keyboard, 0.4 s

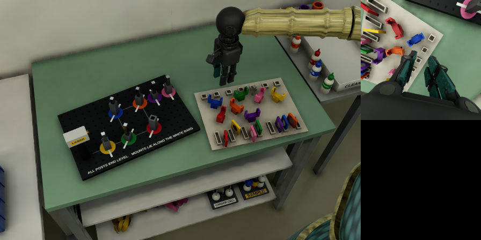R 138 926 849, 0 100 1, -42 -1 91, 30. Camera 1849, -1 81 58, 100 1 0

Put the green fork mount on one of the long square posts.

> d59 f33 s7 e1
